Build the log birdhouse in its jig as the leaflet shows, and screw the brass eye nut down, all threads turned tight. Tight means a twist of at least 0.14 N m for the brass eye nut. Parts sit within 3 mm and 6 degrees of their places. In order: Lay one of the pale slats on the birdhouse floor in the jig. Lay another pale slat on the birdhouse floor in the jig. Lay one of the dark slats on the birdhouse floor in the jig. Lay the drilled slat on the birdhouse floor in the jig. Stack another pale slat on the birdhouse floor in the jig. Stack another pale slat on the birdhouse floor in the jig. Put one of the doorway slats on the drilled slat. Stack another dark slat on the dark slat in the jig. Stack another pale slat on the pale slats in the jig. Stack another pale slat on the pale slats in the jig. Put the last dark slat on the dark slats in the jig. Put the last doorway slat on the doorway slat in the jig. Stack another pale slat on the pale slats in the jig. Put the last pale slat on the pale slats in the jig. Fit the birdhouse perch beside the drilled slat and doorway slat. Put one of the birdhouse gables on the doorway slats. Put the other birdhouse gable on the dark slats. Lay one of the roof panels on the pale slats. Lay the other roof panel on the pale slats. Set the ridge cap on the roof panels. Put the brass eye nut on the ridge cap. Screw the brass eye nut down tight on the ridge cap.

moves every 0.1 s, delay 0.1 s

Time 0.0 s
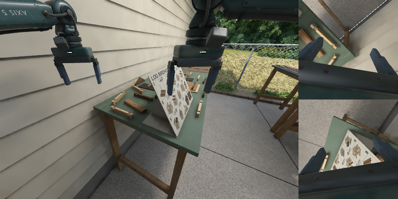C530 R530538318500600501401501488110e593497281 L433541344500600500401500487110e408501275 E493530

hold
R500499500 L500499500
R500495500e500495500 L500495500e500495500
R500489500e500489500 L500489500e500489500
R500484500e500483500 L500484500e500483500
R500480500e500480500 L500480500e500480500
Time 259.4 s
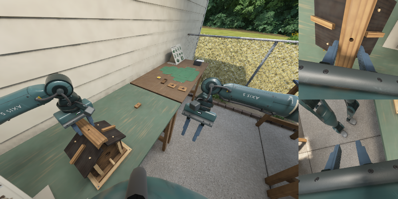C538 R540598305471587460419500558034e616552284 L431598313500600499443499418043e375556265 E495538

L501506500
L500505500500501500500
L500504500
L500504500500500500500
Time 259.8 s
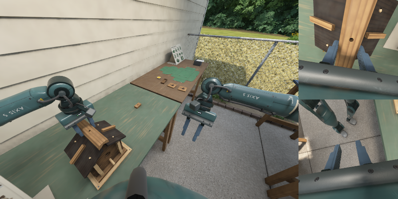C538 R540598305471587460419500558034e616552284 L431600313500600499442499418043e375556265 E495538

L500503500
hold
hold
L500503500
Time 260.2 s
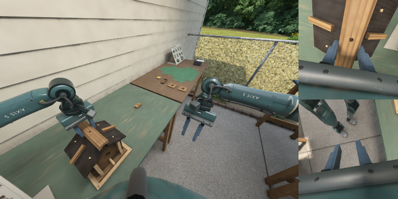C538 R540598305471587460419500558034e616552284 L431601313500600499442499418043e375557265 E495538

L500507500
L500509500
L500508500
L500505500
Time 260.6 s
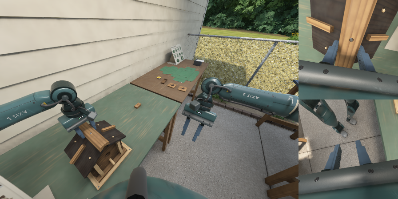C538 R540598305471587460419500558034e616552284 L431604313499600499442499418043e375558264 E495538

L500503500
hold
hold
hold
L500500500500500500521
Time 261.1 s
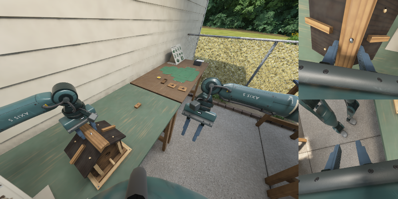C538 R540598305471587460419500558034e616552284 L431605313500600499442499418043e375558264 E495538

hold
hold
hold
hold
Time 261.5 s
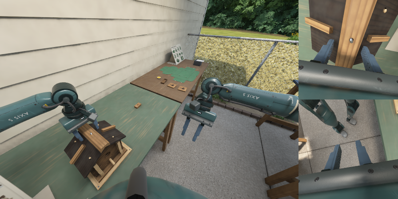C538 R540598305471587460419500558034e616552284 L431605313500600499442499418064e375558264 E495538

hold
L500498500
L500496500
L501491500
L501485499
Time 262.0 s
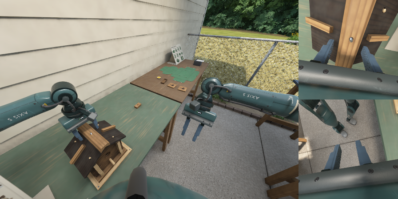C538 R540598305471587460419500558034e616552284 L431603313500600499442499418064e375558264 E495538

L500480500500498500500
L498477503500495500500
L498478507500488500500e501489505
L496482511500480500500
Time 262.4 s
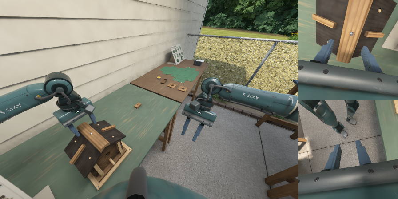C538 R540598305471587460419500558034e616552284 L431594314500600500450499414064e375554266 E495538

L494487514500473500500
L493492518500467500500
L492496520500463500500
L492499521500462500500
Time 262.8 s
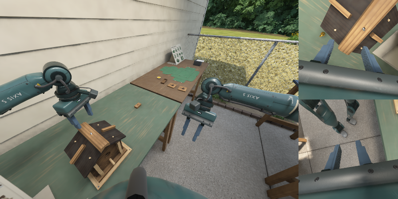C538 R540598305471587460419500558034e616552284 L429591320500600499486499401064e377553268 E495538

L492500520501462500500
L492502520501462500500
L492506520501462500500
L492511521500463500500
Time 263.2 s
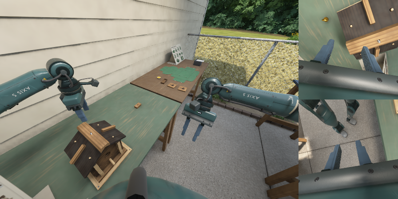C538 R540598305471587460419500558034e616552284 L425591330500600500548500412064e380553272 E495538

L491515521500463500500
L492520521501462500500
L492523520501462500500
L492524520501462500500
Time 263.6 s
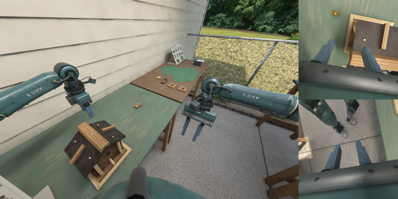C538 R540598305471587460419500558034e616552284 L422598338500600500583500444064e382555275 E495538

L491527520500462500500
L492532521500462500500
L492538521500463501500
L492544519501465501500
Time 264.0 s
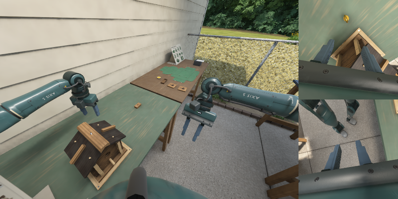C538 R540598305471587460419500558034e616552284 L418611347501600499600499497064e386560278 E495538

L493545516501469500500
L494541513501475500500
L496531509500483500500
L499519505500491500500
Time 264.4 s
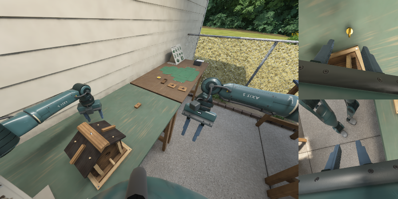C538 R540598305471587460419500558034e617552284 L415629353500600500592500538064e392567281 E495538

L500509502
L499503500501499501500
hold
L500499500500500500500
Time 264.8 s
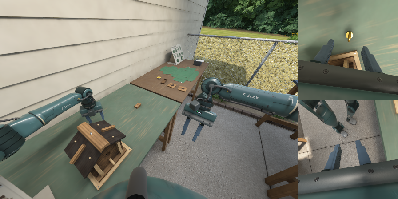C538 R540598305471587460419500558034e617552284 L415632354500600500590500543064e393570282 E495538

hold
hold
L500504501500499500470
L500510501500497500500
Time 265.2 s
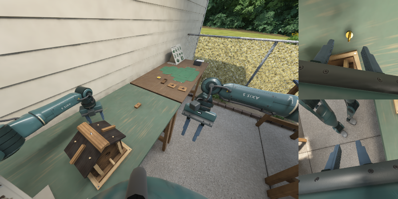C538 R540598305471587460419500558034e616552284 L415632354500600500590500544060e394570282 E495538

L500518502500496500500
L501524503500496500500
L501527502500497500500
L500526501500498500500
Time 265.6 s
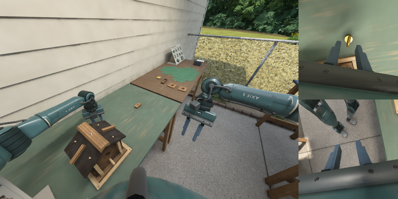C538 R540598305471587460419500558034e616552284 L415642355500600500587500549034e397573283 E495538

L500519500
L500512500
L500505500
hold
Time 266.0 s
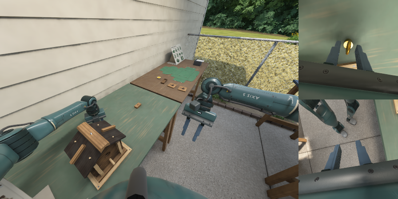C538 R540598305471587460419500558034e616552284 L415647355500600500587500549034e399575284 E495538

L500500500
hold
L500500500500500500466
hold
hold
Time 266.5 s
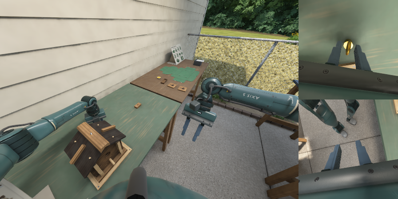C538 R540598305471587460419500558034e616552284 L415648355500600500587500549025e399576284 E495538

hold
hold
hold
L500499500
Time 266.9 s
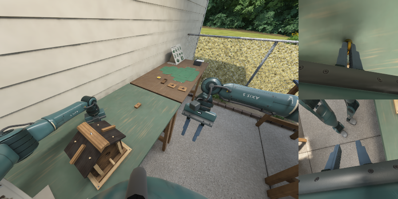C538 R540598305471587460419500558034e616552284 L415648355500600500587500549007e399576284 E495538

L500496500
L500491500
L501480499500501500500
L502469497500502500500
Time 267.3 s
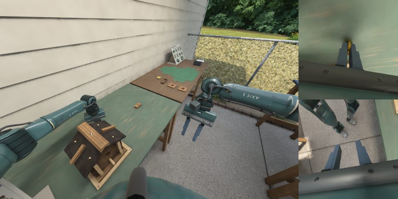C538 R540598305471587460419500558034e616552284 L415644355500600500587500549006e397574283 E495538

L503457495500504500500
L504449491500506500500
L506443486500509500500
L508441482499513500500
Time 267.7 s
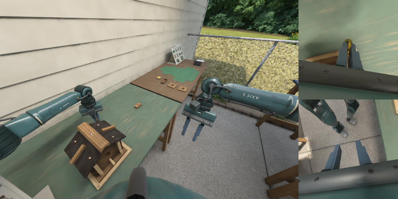C538 R540598305471587460419500558034e616552284 L417623351499600501591500541006e390566280 E495538

L511442477499517499500
L513445473499520499500
L515448468499522500500
L517453465500525500500e487480490
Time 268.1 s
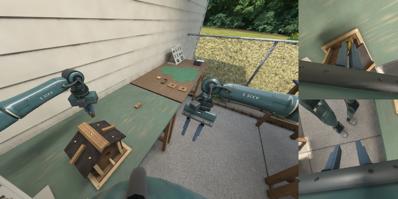C538 R540598305471587460419500558034e616552284 L421602342500600500598500519006e385560277 E495538

L519461461500528500500e485474487
L520470456499531500500
L521480454498533499500e489484487
L521490455498532499500e491487488
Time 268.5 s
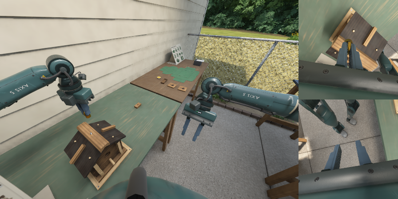C538 R540598305471587460419500558034e616551284 L429587325500600501597501477006e379551272 E495538

L518497463499527500500e492492490
L513502472499520500500
L508504484499512499500
L504504493499506499500
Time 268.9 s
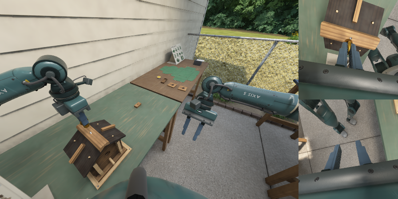C538 R540596305471587460419500558034e616551284 L435584310500600500583500445006e376546268 E495538

hold
L501502500
hold
hold
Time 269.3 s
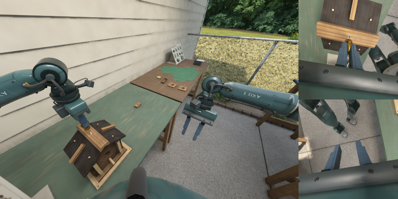C538 R540596305471587460419500558034e616551284 L436585309500600499582499442006e376547268 E495538

L500506500501500500500
L500512500
L500515500
L500513500
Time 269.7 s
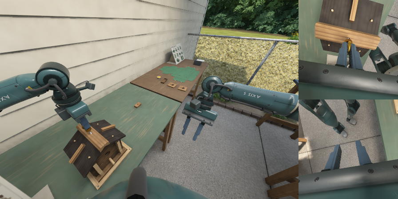C538 R540596305471587460419500558034e617551284 L436589309500600500582500442006e376548267 E495538

L499509500
L500505500
L500505500
L500505500
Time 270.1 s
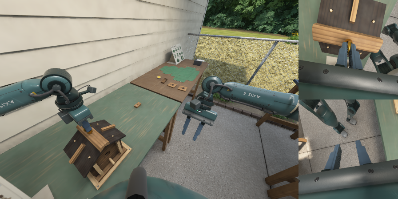C538 R540596305471587460419500558034e617551284 L436592309500600500582499442006e375549266 E495538

hold
hold
L500502500500523501500
L500502500500546501500
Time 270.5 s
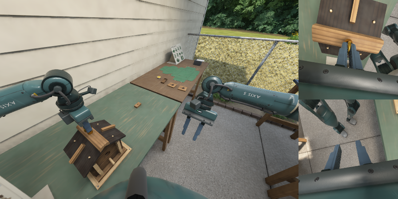C538 R540596305471587460419500558034e616551284 L436593309500600500580500440006e375550266 E495538

L500501500500557501500
L500501500500558501500
L500501500500558501500
L500501500500557501500e501498501
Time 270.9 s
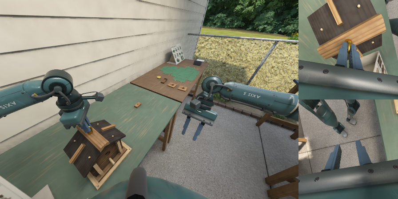C538 R540596305471587460419500558034e617551284 L436593309500600500502500400006e375551267 E495538

L500501500500558501500
L500501500500558501500
L500501500500557501500
L500501500500557501500
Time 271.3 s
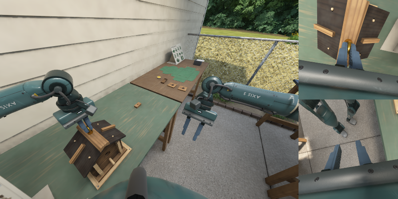C538 R540597305471587460419500558034e616551284 L436593309500600500435500424006e375550266 E495538

L501501500500558501500
L501501500500558501500e499498500
L501501500500557501500
L501501500500557501500
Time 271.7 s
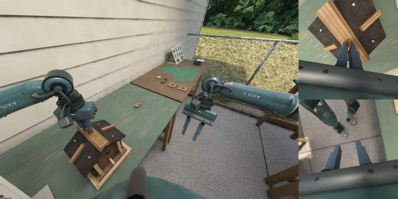C538 R540596305471587460419500558034e617551284 L436593310500600500400500497006e376550267 E495538

L501501500500558500500
L501501500500554500500
L501501500500534500500
L501501500500514500500
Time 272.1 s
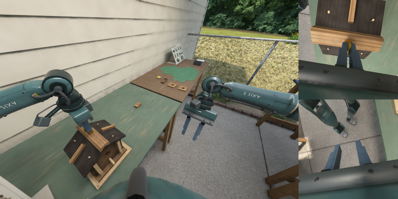C538 R540596305471587460419500558034e617551284 L436593310500600500426500568006e375550267 E495538

hold
hold
L500500500
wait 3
L500500500500475500534
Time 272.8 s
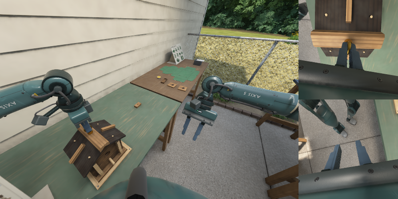C538 R540596305471587460419500558034e617551284 L436593309500600500430500572006e375550267 E495538

L500501500500450500500
L500501500500439500500
L500501499500438500500
L500500500500438500500
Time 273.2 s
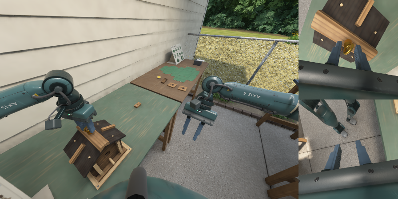C538 R540596305471587460419500558034e616551284 L436593309500600500401500512035e375551267 E495538

L500500500501439500500e500498500
L500500500501439500500
L500500500501438499500
L500500500500438499500
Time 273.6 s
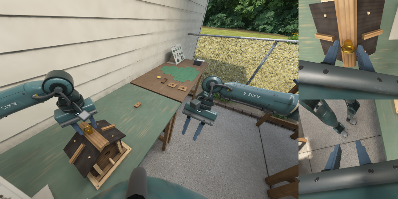C538 R540596305471587460419500558034e616551284 L436594309500600500429500430040e375551267 E495538

L500500500500439499500
L500500500500439500500e501497501
L500500500500439500500
L500500500501438500500
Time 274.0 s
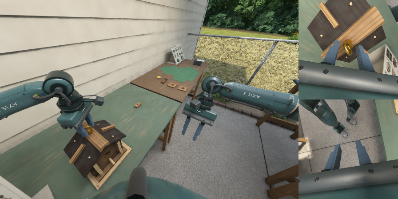C538 R540597305471587460419500558034e616551284 L436594309500600500522500402040e376551267 E495538

L500500500501438500500
L500500500500438499500
L500500500500439499500e500499500
L500500500500439500500
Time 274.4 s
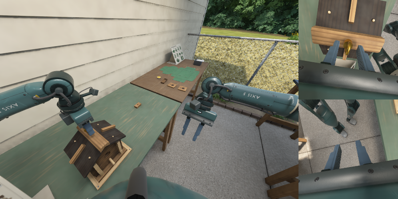C538 R540597305471587460419500558034e616551284 L436594309500600500590500456040e375551267 E495538

L500499500501439500500
L500500500501439500500
L500500500500438500500e500497501
L500500500500438499500
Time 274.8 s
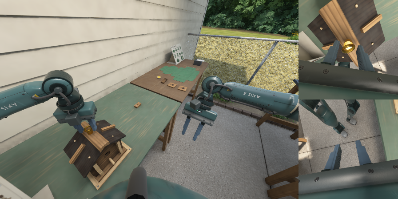C538 R540596305471587460419500558034e616551284 L436594309500600500595500532040e375551267 E495538

L500500500500439499500
L500500500500439500500
L500500500500438500500
L500500500501438500500
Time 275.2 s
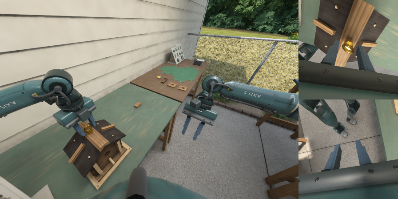C538 R540596305471587460419500558034e616551284 L436593309500600500523500597040e376550267 E495538

L500500500500443500500
L500500500500464499500
L500500500500486500500
hold
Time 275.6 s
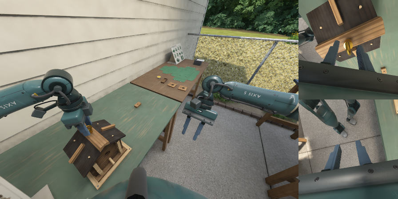C538 R540596305471587460419500558034e616551284 L436593309500600500469500595040e375551267 E495538

L500500500500500500500
L500500500500500500472
hold
hold
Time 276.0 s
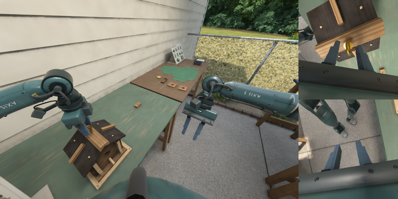C538 R540596305471587460419500558034e617551284 L436593309500600500468500595029e376551267 E495538

hold
hold
hold
L500500500500504500500
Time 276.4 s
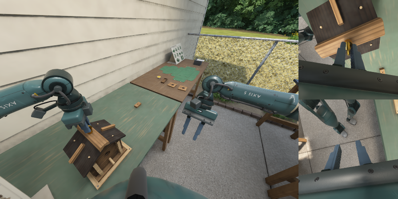C538 R540596305471587460419500558034e617551284 L436593309500600500468500595013e376551267 E495538

L500501500500523500500e498497498
L500501500500544500497
L500500500499555500509
L500500500499557500500
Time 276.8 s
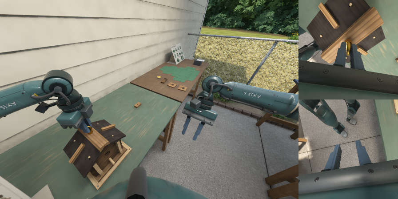C538 R540596305471587460419500558034e616551284 L436593309500600500510500599010e375550267 E495538

L500500500500557500500
L500500500500557500500
L500500500500558500500
L500500500500557500500e499497499
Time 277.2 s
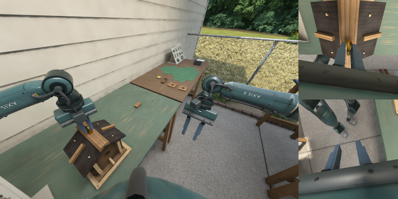C538 R540596305471587460419500558034e616551284 L436593309500600500581500559012e375551267 E495538

L500500500500557501500
L500500500500555501500
L500500500500542500500
L500500500500528500500
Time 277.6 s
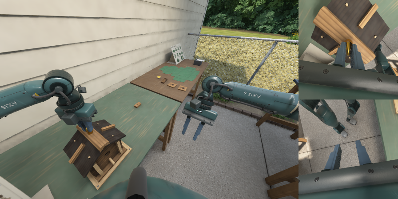C538 R540596305471587460419500558034e616551284 L436593309499600500599500483012e376550267 E495538

L500500500500520500500
L500500500500519500500
L500500500500519500500
L500500500500521500500
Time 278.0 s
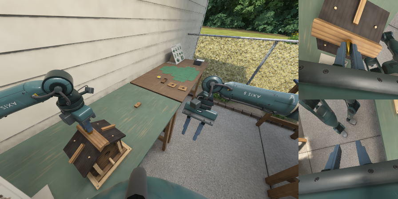C538 R540596305471587460419500558034e617551284 L436593309500600500587500451012e375551267 E495538

L500500500500534500500
L500500500500548500500
L500500500500555501500e501497501
L500500500500557501500
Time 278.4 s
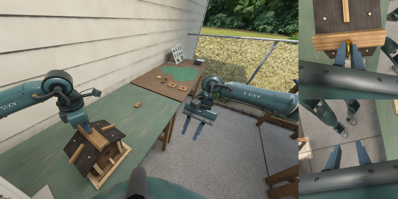C538 R540596305471587460419500558034e617551284 L436593309500600500551500414012e375551267 E495538

L500500500499557500500
L500500499499557500500
L500501500500557500500
L500501500500558500500
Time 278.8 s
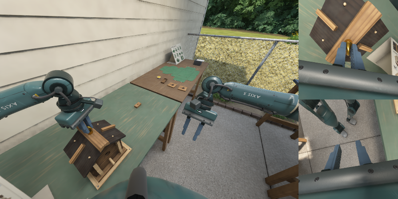C538 R540597305471587460419500558034e616551284 L436594309500600500471500404012e375551267 E495538

L500500500500558501500
L500500500500555501500e501497501
L500500500500541500500
L500500500500528500500
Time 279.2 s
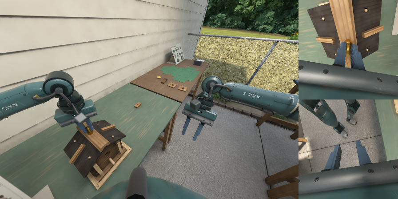C538 R540597305471587460419500558034e616551284 L436595309500600500411500454012e376552267 E495538

L500500500500521500500
L500500500500519500500
L500500500500518500500
L500500500500521501500
